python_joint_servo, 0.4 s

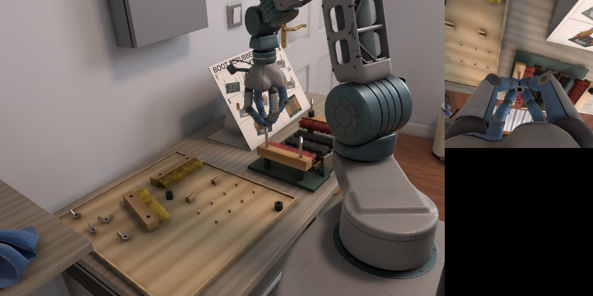R joints 56 -32 10 114 -1 56 99, 461 -278 170, 0 1 -100, -55 -84 0, 13, tips 0 -14 157, 17 0 157, 0 18 157, -16 0 156. Torso joints 579. Base. Camera -45 499 584, 58 -67 -47, -78 -62 -8
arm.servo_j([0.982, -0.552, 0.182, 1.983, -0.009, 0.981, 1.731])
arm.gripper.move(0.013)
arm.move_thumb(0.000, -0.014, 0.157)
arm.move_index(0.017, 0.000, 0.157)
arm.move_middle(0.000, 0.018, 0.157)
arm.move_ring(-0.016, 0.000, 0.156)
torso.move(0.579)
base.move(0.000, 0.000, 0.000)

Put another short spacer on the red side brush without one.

arm.servo_j([0.978, -0.560, 0.184, 2.008, 0.000, 0.943, 1.735])
arm.gripper.move(0.000)
arm.move_thumb(0.000, -0.002, 0.150)
arm.move_index(0.000, 0.000, 0.148)
arm.move_middle(-0.001, 0.000, 0.147)
arm.move_ring(-0.001, 0.000, 0.149)
